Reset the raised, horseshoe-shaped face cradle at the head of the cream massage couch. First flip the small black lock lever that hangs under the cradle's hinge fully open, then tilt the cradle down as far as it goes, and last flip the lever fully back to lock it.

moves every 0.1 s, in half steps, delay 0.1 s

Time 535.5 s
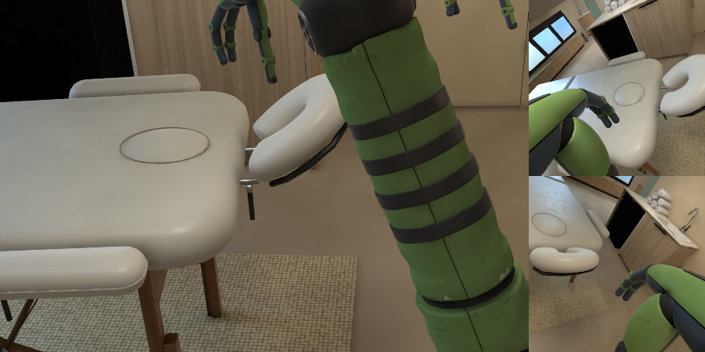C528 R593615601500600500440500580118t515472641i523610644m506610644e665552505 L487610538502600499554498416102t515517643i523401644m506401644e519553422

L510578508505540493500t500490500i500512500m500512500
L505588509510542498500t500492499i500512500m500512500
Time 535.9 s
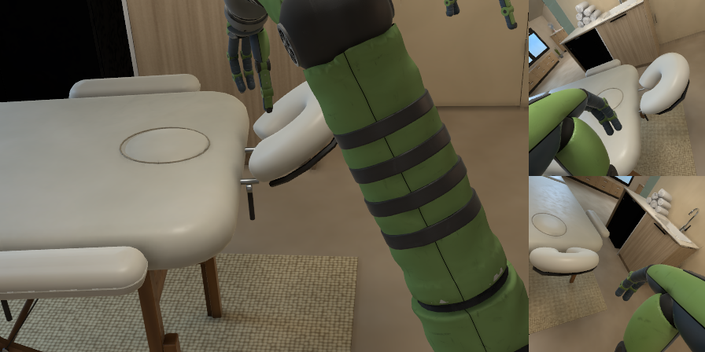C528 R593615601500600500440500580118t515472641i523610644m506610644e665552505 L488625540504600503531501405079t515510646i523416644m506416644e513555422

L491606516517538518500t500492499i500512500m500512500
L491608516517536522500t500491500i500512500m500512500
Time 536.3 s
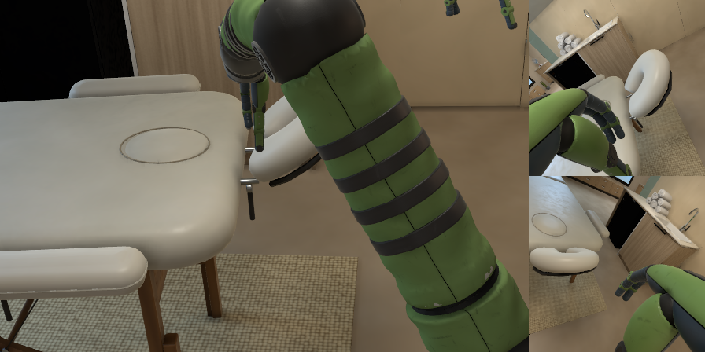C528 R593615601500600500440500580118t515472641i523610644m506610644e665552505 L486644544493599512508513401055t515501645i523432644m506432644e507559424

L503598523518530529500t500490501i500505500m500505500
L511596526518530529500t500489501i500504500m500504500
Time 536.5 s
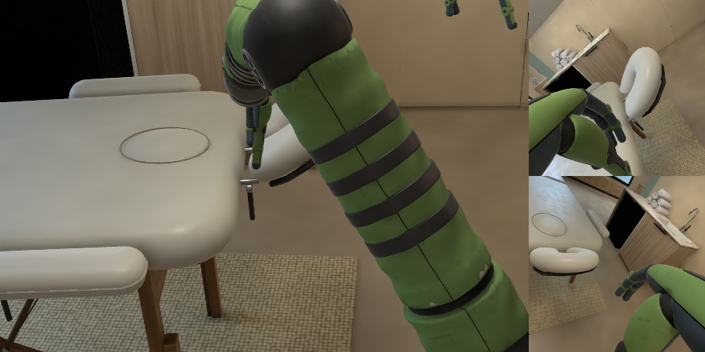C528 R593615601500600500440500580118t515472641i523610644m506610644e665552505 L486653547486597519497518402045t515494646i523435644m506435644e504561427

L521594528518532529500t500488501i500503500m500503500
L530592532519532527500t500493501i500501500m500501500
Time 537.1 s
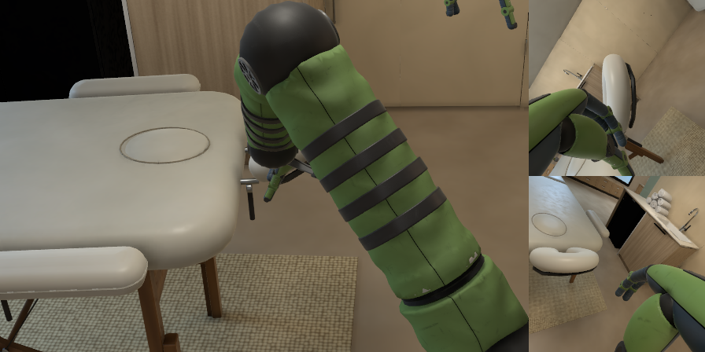C528 R593615601500600500440500580118t515472641i523610644m506610644e665552505 L494677558472586542464530412029t515483647i523440643m506439644e504570444

L554600559520526530500t500489501i499506498m500503499
L549602564520522534500t500497500i500501500m500501500
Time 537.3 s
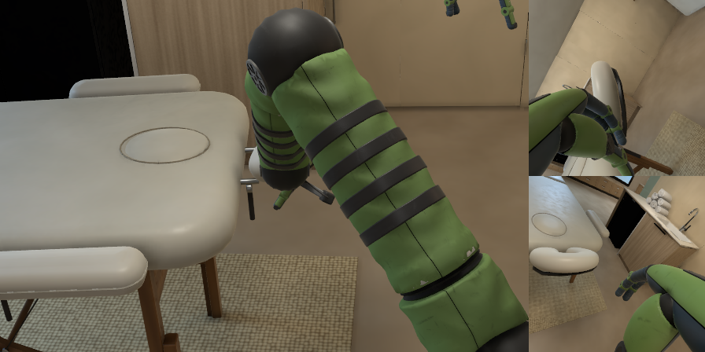C528 R593615601500600500440500580118t515472641i523610644m506610644e665552504 L498686564468581549454532417023t515479647i522441643m506440643e506575454

L540600566519516538500t500501499i501497501m500498500
L528594568517510542500
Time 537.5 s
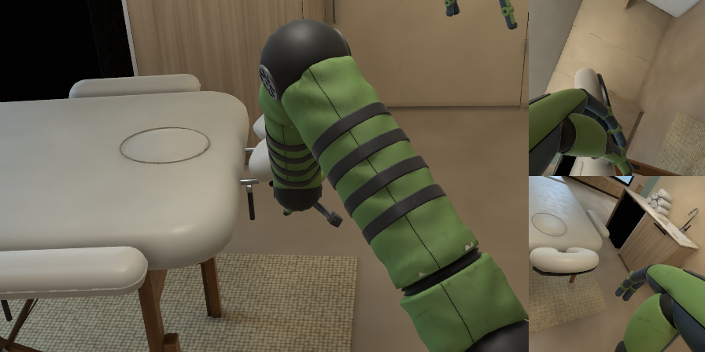C528 R593615601500600500440500580118t515472641i523610644m506610644e665552504 L502694570463574556446531422023t515478647i523441643m506439643e510582464

L516584567515504543500
L506574563512498544500
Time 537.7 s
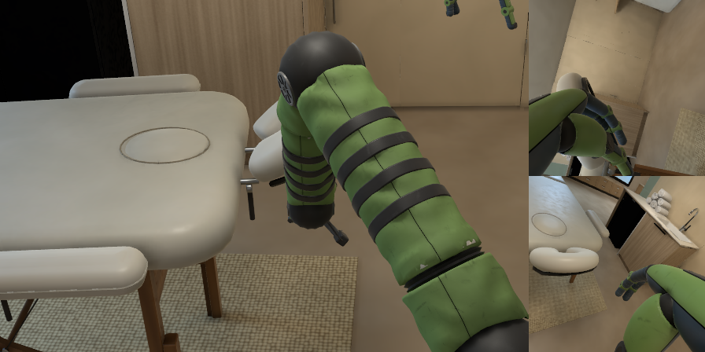C528 R593615601500600500440500580118t515472641i523610644m506610644e665552504 L503702576455566560440527425026t515479647i523439644m506438643e516590474

L499564560511494546500
L494554556510490545500
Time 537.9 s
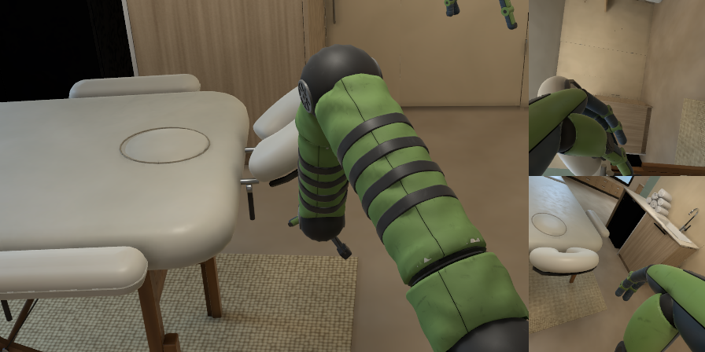C528 R593615601500600500440500580118t515472641i523610644m506610644e665552504 L503708582446558561438522425026t515479647i523438644m506438643e522597481

L492544551510488545500
L492534546508486544500
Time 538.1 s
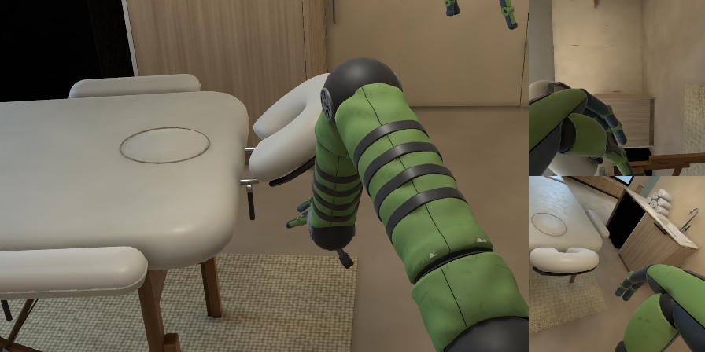C528 R593615601500600500440500580118t515472641i523610644m506610644e665552504 L502712587437548561438515423026t515479647i523438644m506438643e530604487

L493526543507484542500
L495520539505484539500
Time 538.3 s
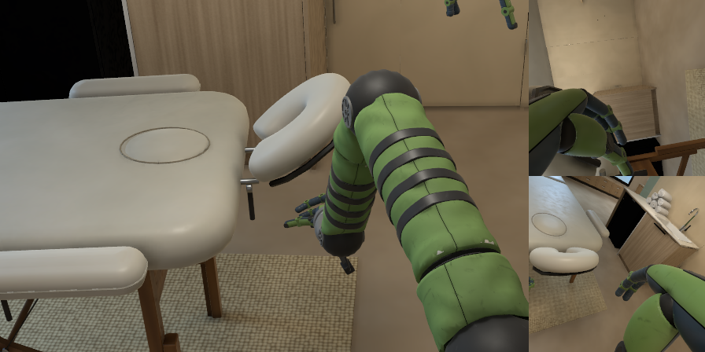C528 R593615601500600500440500580118t515472641i523610644m506610644e665552504 L501714591429538559439509421026t515479647i523438644m506438643e537611491

L495514533505484535500
L499510523504486528500
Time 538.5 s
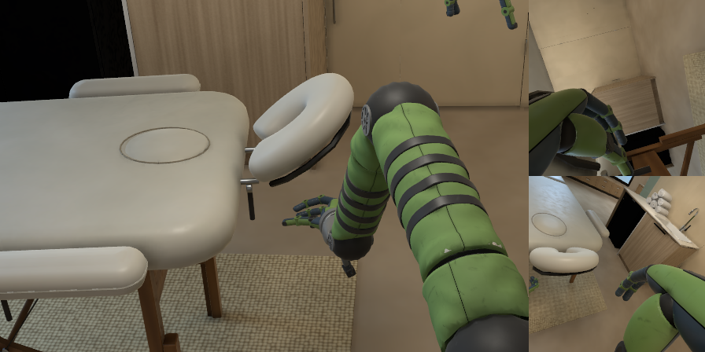C528 R593615601500600500440500580118t515472641i523610644m506610644e665552504 L500715594422528556442504418026t515479647i523438644m506438643e543617494

L500504515503490519500
hold
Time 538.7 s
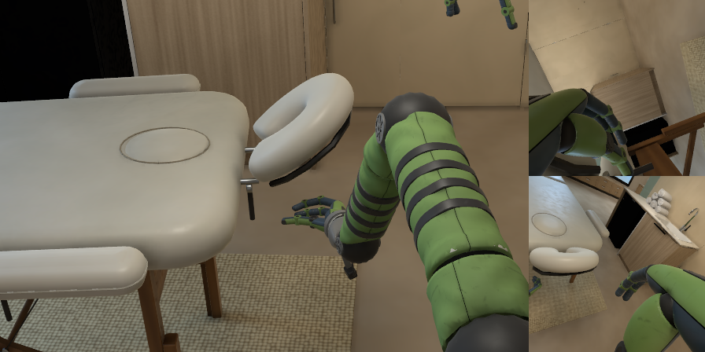C528 R593615601500600500440500580118t515472641i523610644m506610644e665552504 L500716596419522554445501416026t515479647i523438644m506438643e547621495

hold
hold
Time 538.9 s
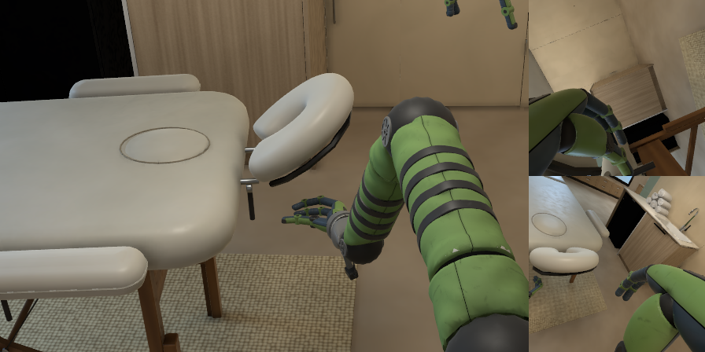C528 R593615601500600500440500580118t515472641i523610644m506610644e665552504 L500716596418521553446500416026t515479647i523438644m506438643e547621496

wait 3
L500496496
hold
hold
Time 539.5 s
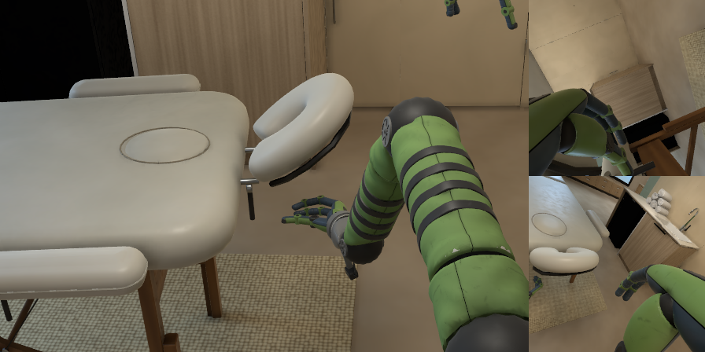C528 R593615601500600500440500580118t515472641i523610644m506610644e665552504 L500716596418521553446500416026t515479647i523438644m506438643e547621495

hold
L485504511502500505500
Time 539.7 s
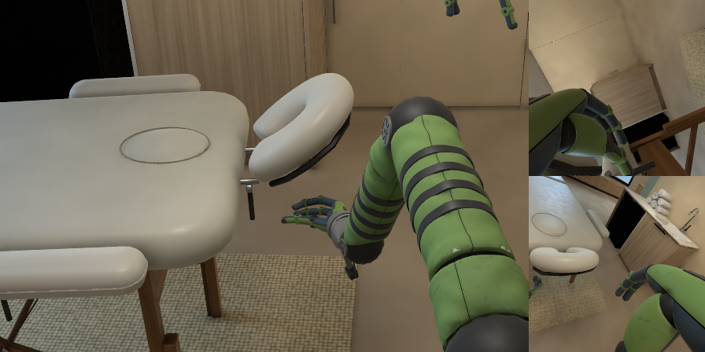C528 R593615601500600500440500580118t515472641i523610644m506610644e665552504 L500715596418521553446500416026t515479647i523438644m506438643e547621495

L468512526506500511500
L444522542510500517500
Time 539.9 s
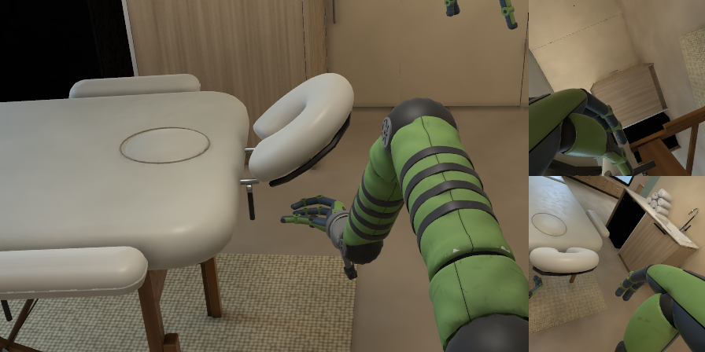C528 R593615601500600500440500580118t515472641i523610644m506610644e665552504 L497716598417518553446500416026t515479647i523438644m506438643e547624496

L431526552513500521500
L426524554514500519500
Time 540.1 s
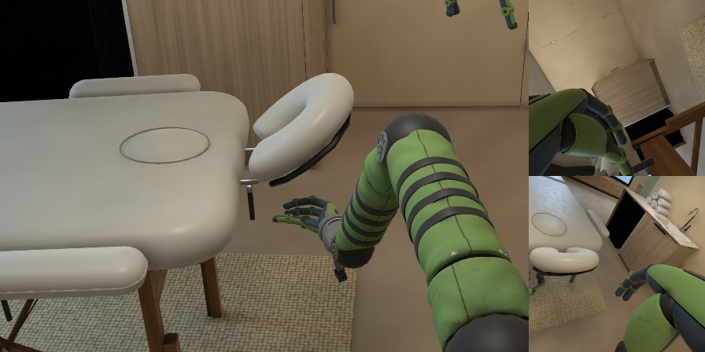C528 R593615601500600500440500580118t515472641i523610644m506610644e665552504 L491718602416511553446500416026t515479647i523438644m506438643e544633497

L429520551511500515500
L438512541508500512500
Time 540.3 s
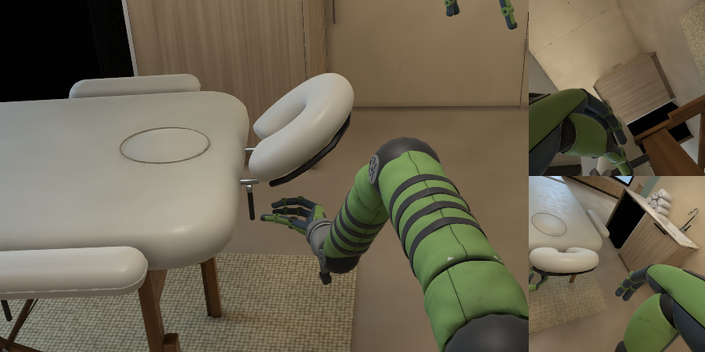C528 R593615601500600500440500580118t515472641i523610644m506610644e665552504 L485720607416505554446500416026t515479647i523438644m506438643e541642498

L448508532505500509500
L460502523504500506500
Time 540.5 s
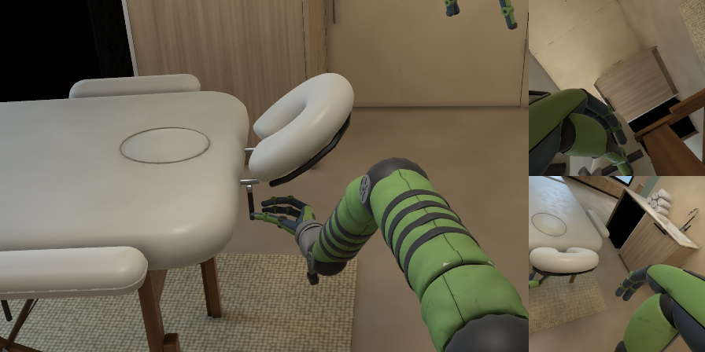C528 R593615601500600500440500580118t515472641i523610644m506610644e665552504 L480721610415502553447500415026t515479647i523438644m506438643e538649497

L472500516
L485498509
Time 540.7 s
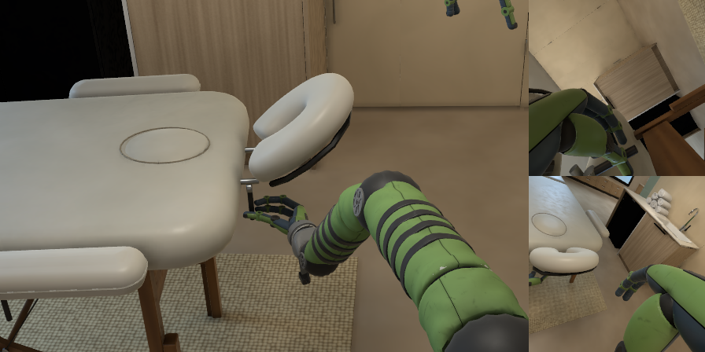C528 R593615601500600500440500580118t515472641i523610644m506610644e665552504 L477721612415500553447500415026t515479647i523438644m506438643e536652496

hold
L498498499
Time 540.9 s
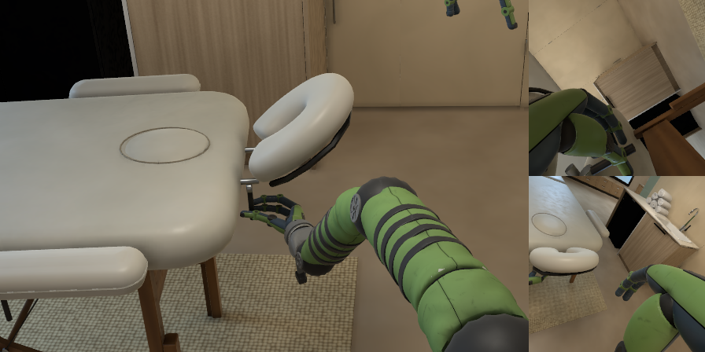C528 R593615601500600500440500580118t515472641i523610644m506610644e665552504 L476721613415500553447500415026t515479647i523438644m506438643e535653496

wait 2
Lt499495500i500505500m500504500
hold
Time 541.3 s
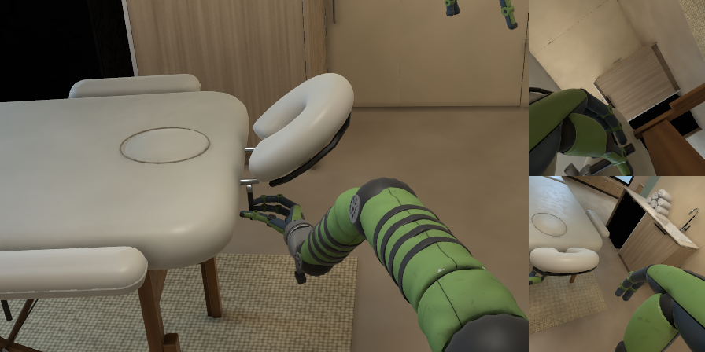C528 R593615601500600500440500580118t515472641i523610644m506610644e665552504 L476721613415500553447500415026t515478647i523439644m506438643e535654496

Lt500499500i500505500m500504500
Lt500501500i500505500m500504500
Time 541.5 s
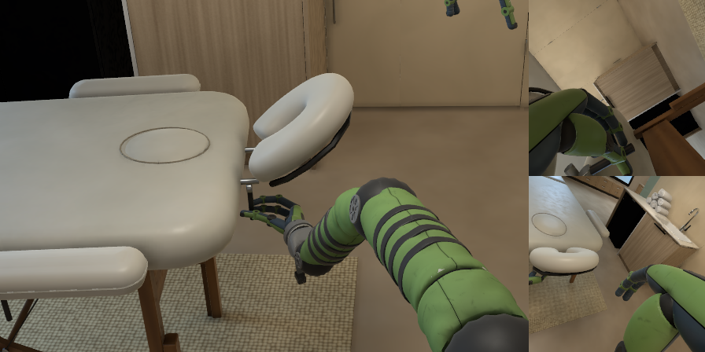C528 R593615601500600500440500580118t515472641i523610644m506610644e665552504 L476721613415500553447500415019t515476647i523443644m506441643e535654496

Li500505500m500504500
Li500505500m500504500
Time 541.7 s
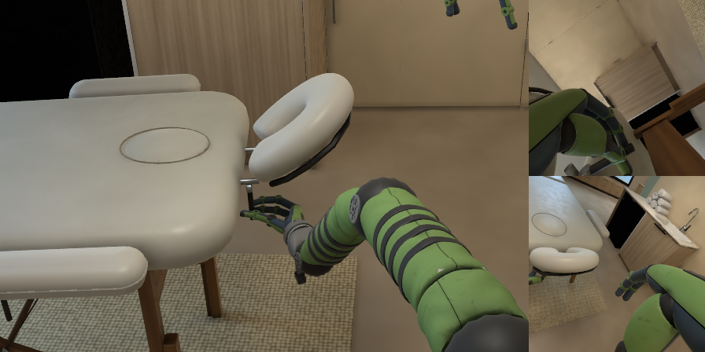C528 R593615601500600500440500580118t515472641i523610644m506610644e665552504 L476721613415500553447500415018t515477647i524446644m506444643e535654496

Lm500504500
Lt500499500i499501500m500499500
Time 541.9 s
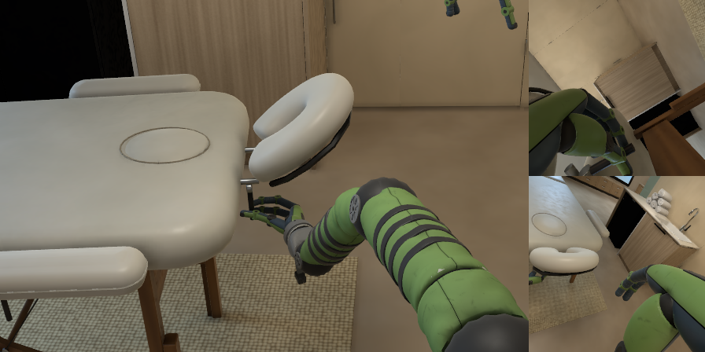C528 R593615601500600500440500580118t515472641i523610644m506610644e665552504 L476721613415500553447500415016t515478647i524449644m506446643e535654496

Lt501486500i498507497m499502499
Lt502473499i497514493m499506497
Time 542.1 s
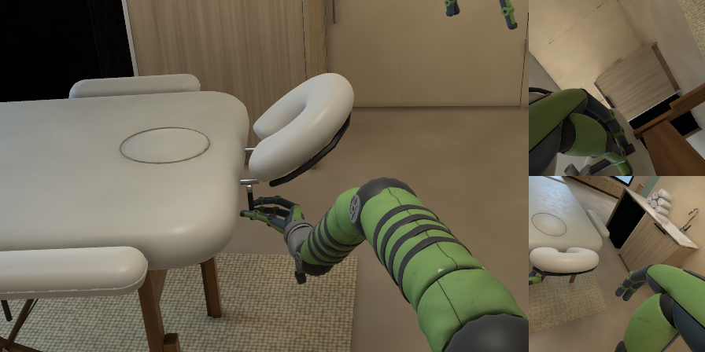C528 R593615601500600500440500580118t515472641i523610644m506610644e665552504 L476721613415500553447500415013t515476647i523450644m506446643e535654496

Lt502465496i496518490m499509495
Lt502468496m500507496
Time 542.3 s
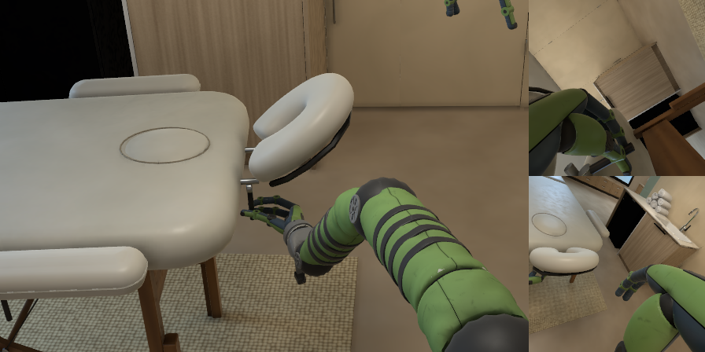C528 R593615601500600500440500580118t515472641i523610644m506610644e665552504 L476721613415500553447500415008t514472647i522450643m506448642e535654496

L502496496495500502500i496520490m500509496
L503494493486500507500t503471496
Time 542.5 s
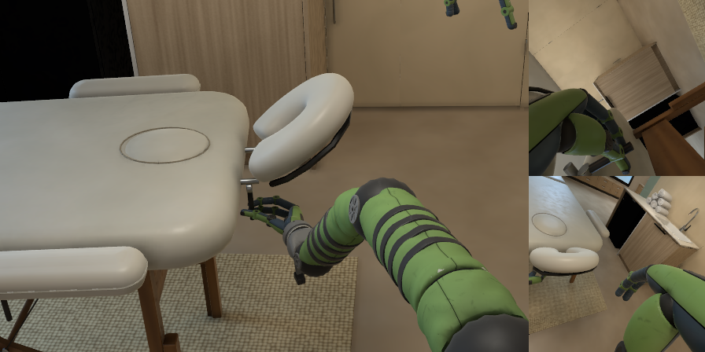C528 R593615601500600500440500580118t515472641i523610644m506610644e665552504 L476722612415500553447499415007t514471647i520449643m506448642e535653496

L502492486476502512500t503472496i499520490
L502490479469502513500t503474497
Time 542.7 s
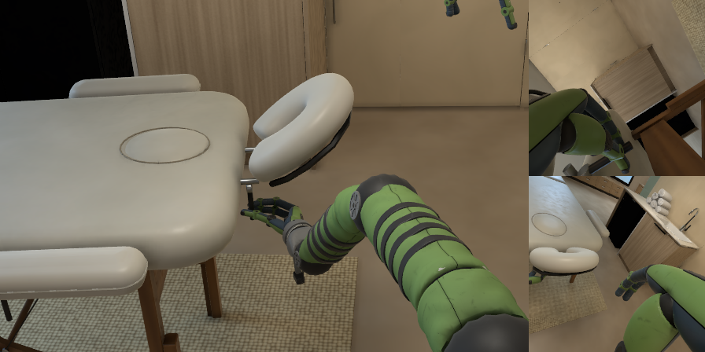C528 R593615601500600500440500580118t515472641i523610644m506610644e665552504 L476721612416501554446492416007t514469647i520448644m506447643e536650497

L503490473463502515500t502477498i499520491m500509496
L503490471461502516500t501479498i497516492m500508496
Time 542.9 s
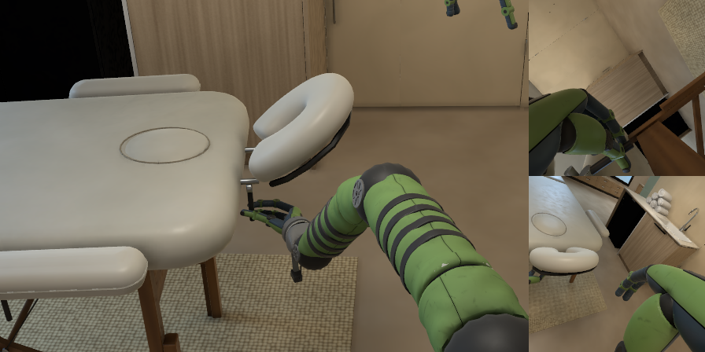C528 R594615601500600500440500580118t515472641i523610644m506610644e665552504 L476721610416503554446481418007t515470647i523449644m506447643e538645497

L503488471459504516500t500482498i497515493
L503484471459506516500t500483498i497517492
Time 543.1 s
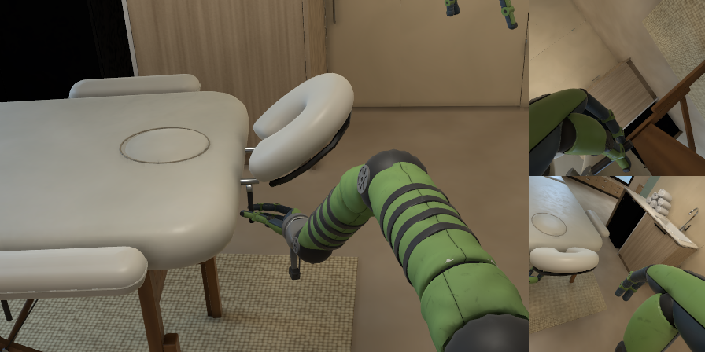C528 R593615601500600500440500580118t515472641i523610644m506610644e665552504 L476720608417505555447469422007t515470647i523449644m506447644e540640497

L503482473460506514500t500483498m499508496
L503480473460508514500t500484498i497516492
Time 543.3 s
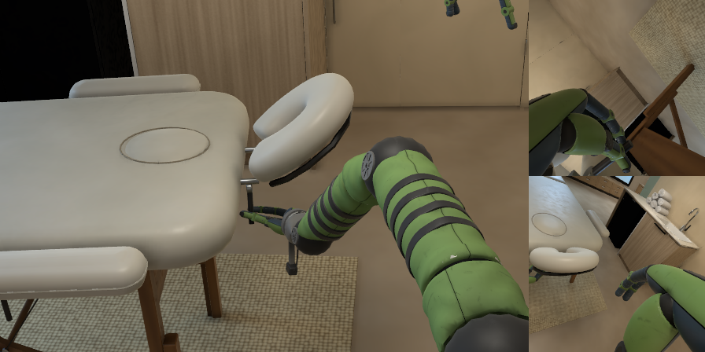C528 R593615601500600500440500580118t515472641i523610644m506610644e665552504 L476720606417508556447457427007t515470647i523449644m506447644e541635497

L502478475460508514500i498515493
L502476475460510514500
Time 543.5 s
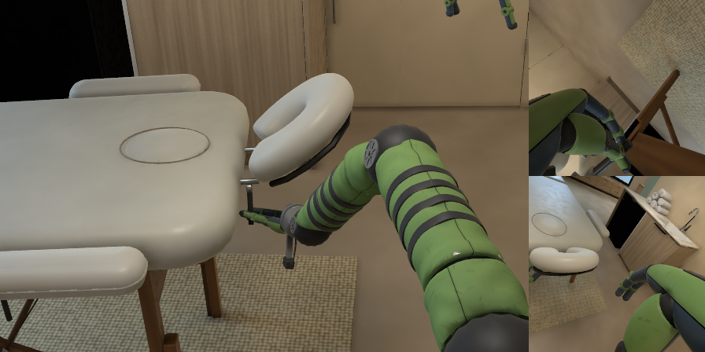C528 R593615601500600500440500580118t515472641i523610644m506610644e665552504 L476718604419512557447446435008t514470647i523449644m506447644e542630497

L503474477460510512500t501485499i497513494m500507496
L502474479460512512500t501487500i497511495
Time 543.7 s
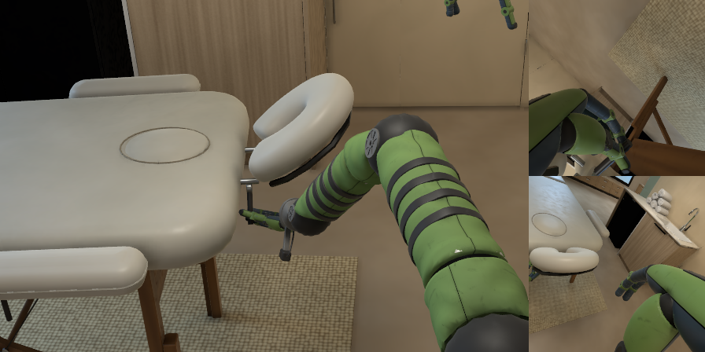C528 R593615601500600500440500580118t515472641i523610644m506610644e665552504 L475717602420515558447437443007t514470647i524449644m506446644e541625496

L503472482460512512500t501489500
L502470484461512510500t501490500
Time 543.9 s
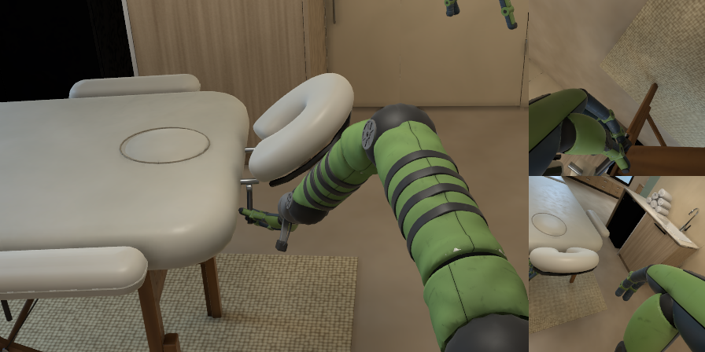C528 R593615601500600500440500580118t515472641i523610644m506610644e665552504 L475716601421519559448429453007t514470647i523449644m506446644e540621495

L502472486466512508500t502488499i498513494m499508495
L501474487472510506500t502485499i497514494m499509495
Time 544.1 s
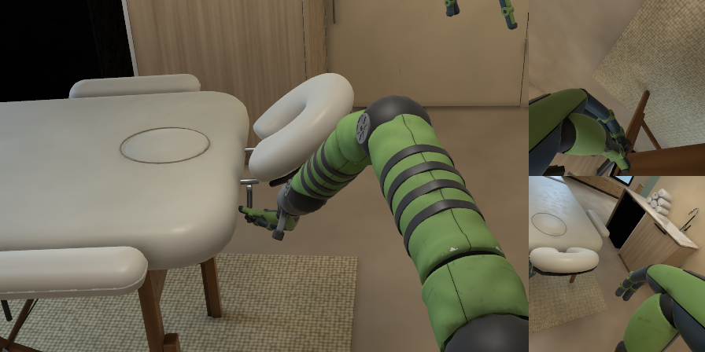C528 R593615601500600500440500580118t515472641i523610644m506610644e665552504 L475714600423524559448422464007t514470647i524450644m506446644e537618493

L502480490481508505500t502484499
L502484494488504502500
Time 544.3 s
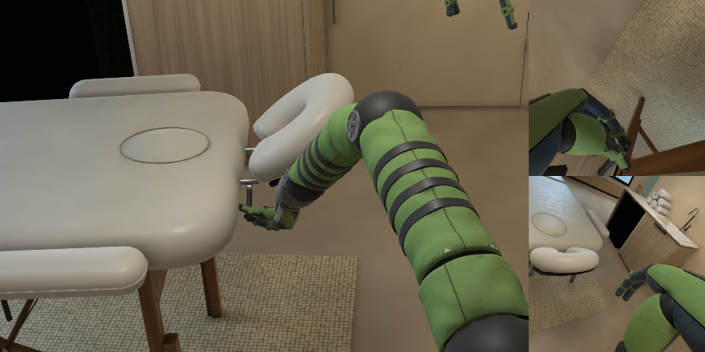C528 R593615601500600500440500580118t515472641i523610644m506610644e665552504 L475713600424527559449419471006t515468647i523448645m506445645e534616493

Lt502487499i497515493m500511494
hold
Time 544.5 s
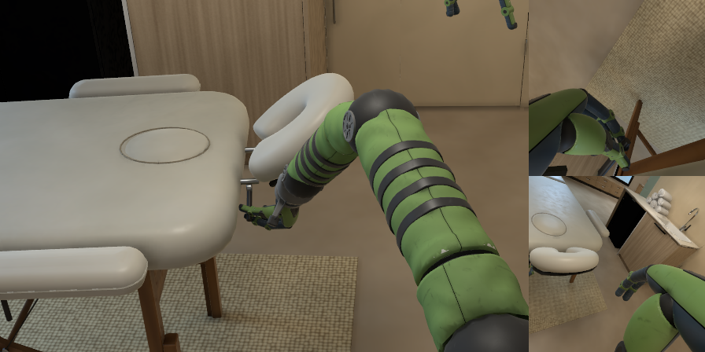C528 R593615601500600500440500580118t515472641i523610644m506610644e665552504 L475713600424528559449419473006t515468647i523448645m506445645e533616492

Lt501489499i497515493
hold
L504490495504500500500t500495499i498507497m499505497
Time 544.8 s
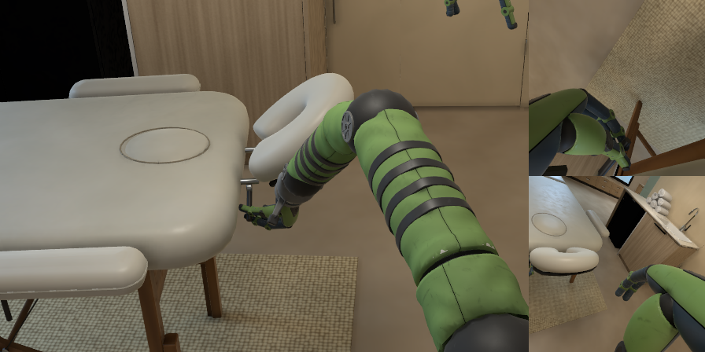C528 R593615601500600500440500580118t515472641i523610644m506610644e665552504 L475713600424528559449419473006t515468647i524448645m507445645e533616492

L503494497512496498500t500499500i500501500m499500500
L503498497516494498500t500501500i500499500m500499500
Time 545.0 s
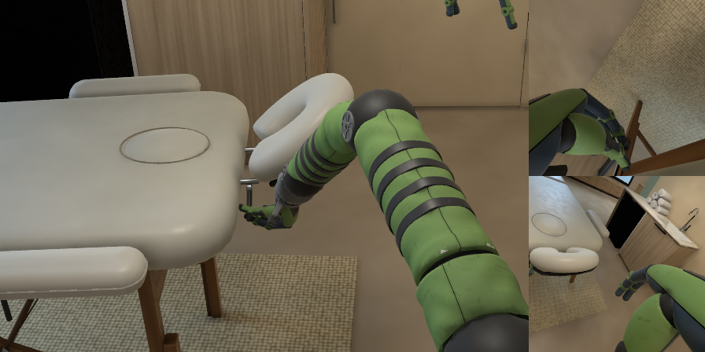C528 R593615601500600500440500580118t515472641i523610644m506610644e665552504 L475713600424527559449419471008t515468647i524446645m506444645e534616492

L504502500516494498500t500502501i500499500m501499500
L507502494512496496500t500502500i499499499m500499499
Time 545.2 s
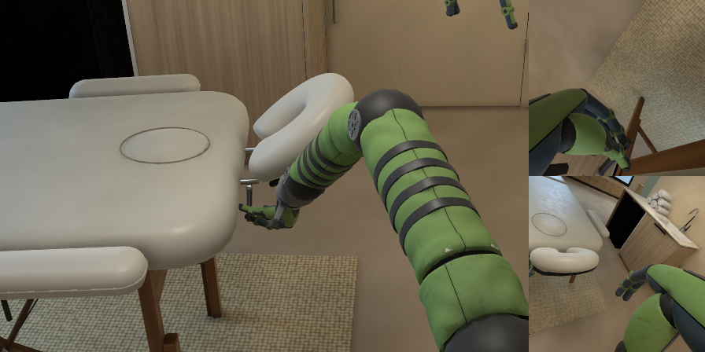C528 R593615601500600500440500580118t515472641i523610644m506610644e665552504 L476713600423525559449421465011t515470647i524445646m506442646e537617493

R499498497 L516496483t500503500i500498499m500498499
L525484465502496494500t500510500i500490499m500494499
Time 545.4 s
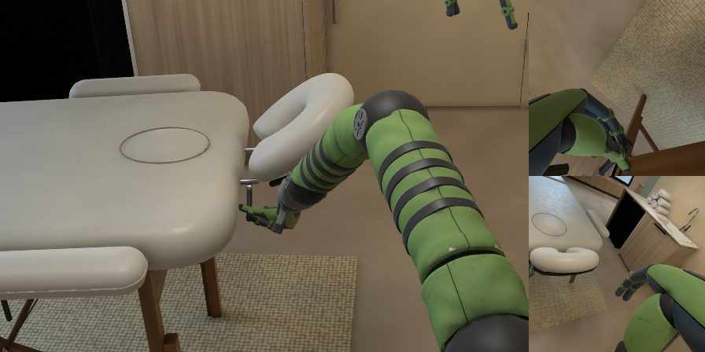C528 R593615601500600500440500580118t515472641i523610644m506610644e665552504 L477713599423524559448423463014t515471647i524444645m506442645e538616493

L537468446496494488500i499491498m500496499
L541446432492490477500t500506499
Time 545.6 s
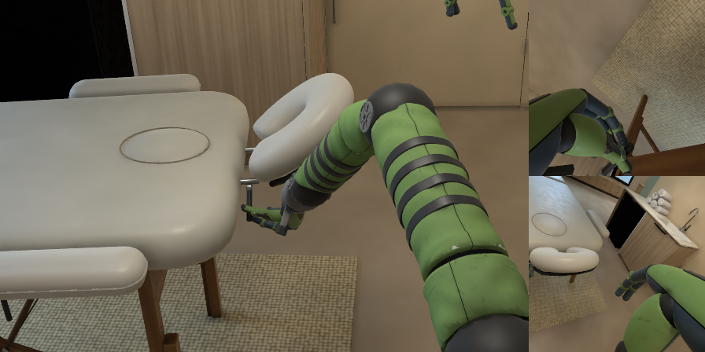C528 R593615601500600500440500580118t515472641i523610644m506610644e665552504 L480711595422526557447424462026t515478648i524437644m506438644e541611492

L542422424490488468500i499500500
L536402428492486462500i500502500
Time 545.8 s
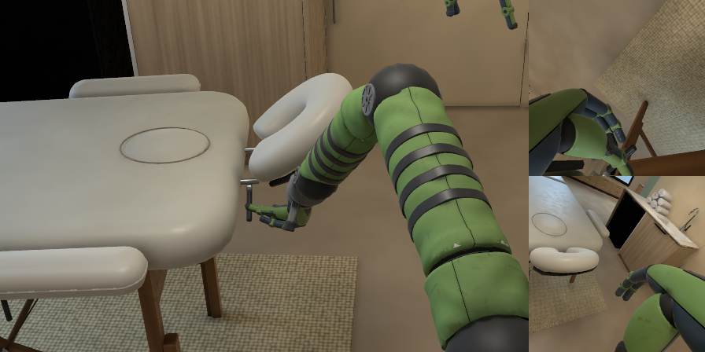C528 R593615601500600500440500580118t515472641i523610644m506610644e665552504 L483706588423534554442428463029t515480647i523435643m506438644e538600487

L527386440493486458500i500503500
L515378459494486456500
